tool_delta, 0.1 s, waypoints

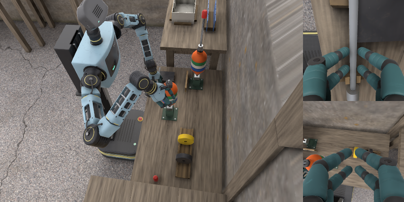R 13 956 635, 56 83 8, 0 9 -100, 4, tips 19 -10 131, 19 10 131, -19 10 131, -19 -10 131. L -75 1495 1157, 14 99 -2, 98 -15 -16, 12, tips 19 14 131, 19 -14 131, -19 -15 131, -19 15 131. Base. Camera 2125, -7 83 55, 100 8 0

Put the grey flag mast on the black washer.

R500499500t500499500i500499500m500500500r500500500 L500500500500500500494t500497500i500504500m500503500r500497500 B500500500
